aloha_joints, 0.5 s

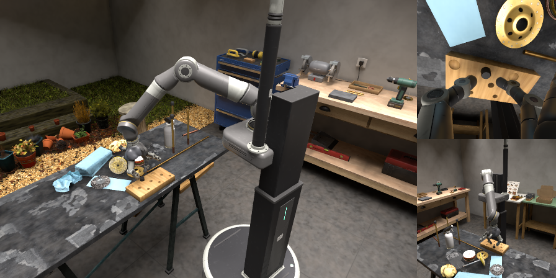R joints -44 61 8 80 -22 57 107, 441 461 84, -12 -9 -99, 38 -93 4, 36, tips 0 -31 176, 30 125 157, 0 29 178, -30 125 157. Torso joints 894. Base. Camera -718 991 1024, 66 -56 -51, -64 -77 3
[-0.772, 1.064, 0.143, 1.389, -0.392, 0.987, 1.868, 0.24, 0.000, -0.031, 0.176, 0.030, 0.125, 0.157, 0.000, 0.029, 0.178, -0.030, 0.125, 0.157, 0.894, 0.000, 0.000, 0.000]

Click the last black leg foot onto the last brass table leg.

[-0.774, 1.075, 0.140, 1.400, -0.385, 0.944, 1.883, 0.15, 0.000, -0.026, 0.175, 0.030, 0.125, 0.157, 0.000, 0.022, 0.177, -0.030, 0.124, 0.158, 0.894, 0.000, 0.000, 0.000]
